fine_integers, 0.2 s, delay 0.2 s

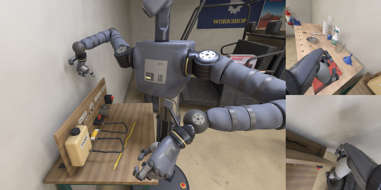R 123 -527 351, -45 22 -86, 10 -95 -30, 41, tips 15 4 124, 16 77 109, 6 43 74, -10 40 66, -21 39 60. L 502 133 283, 20 -74 -65, -96 -26 0, 11, tips 18 -29 107, 17 -66 108, 7 -43 75, -10 -40 66, -21 -39 59. Base. Camera 727 304 655, -76 -48 -44, -52 85 -2
12349,-52653,35098,-27856,-2395,6505,4140,1510,399,12420,1596,7738,10880,626,4340,7422,-971,3976,6563,-2150,3879,5982,50244,13340,28332,19589,-14937,9093,1070,1767,-2868,10650,1741,-6551,10778,651,-4325,7458,-969,-4002,6593,-2140,-3903,5948,0,0,0

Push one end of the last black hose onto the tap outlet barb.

12323,-52659,35081,-27855,-2393,6506,2200,1642,2070,10675,1708,6751,10790,625,4353,7449,-973,3931,6507,-2117,3850,5930,50245,13346,28332,19589,-14936,9093,1070,1766,-2843,10630,1736,-6528,10777,649,-4334,7477,-974,-3995,6583,-2120,-3908,5933,-3,0,0
